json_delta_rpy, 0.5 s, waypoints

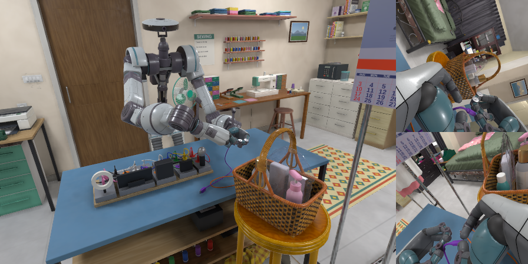R 876 -8 189, -46 66 -60, 88 41 -22, 0, tips 24 43 134, 27 69 135, 9 55 79. L 850 31 176, 43 -90 11, -89 -40 22, 9, tips 24 -37 133, 26 -79 135, 9 -54 93. Base. Camera 1637 -511 576, -84 40 -35, 45 89 -4

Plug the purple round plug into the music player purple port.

{"right": {"position": {"x": 0.0, "y": 0.0, "z": -0.2}, "thumb": {"thumb_x": 1.4, "thumb_y": 7.1, "thumb_z": -3.6}, "index": {"index_x": 1.3, "index_y": -6.6, "index_z": -3.8}, "middle": {"middle_x": 0.0, "middle_y": 0.0, "middle_z": -0.1}}, "left": {"position": {"x": 4.8, "y": -8.2, "z": 2.9}, "rotation": {"roll": -0.1, "pitch": 0.0, "yaw": 0.0}, "thumb": {"thumb_x": -0.2, "thumb_y": -0.2, "thumb_z": 0.2}, "index": {"index_x": -0.2, "index_y": 0.0, "index_z": 0.0}, "middle": {"middle_x": 0.0, "middle_y": -0.4, "middle_z": -0.3}}, "base": {"forward": 0.0, "left": 0.1, "turn_left": 0.0}}
